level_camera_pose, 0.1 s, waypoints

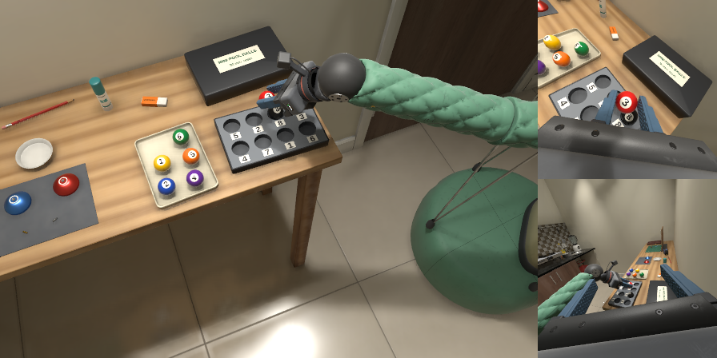R 194 525 884, -72 7 -69, -69 -3 72, 110. L -7 769 643, -66 67 35, 47 0 88, 36. Camera 864, -1 87 49, 100 1 0
R548631471428507431431497572110 L498692411434567535547500588036

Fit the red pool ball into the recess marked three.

L514693415434567535548500588031
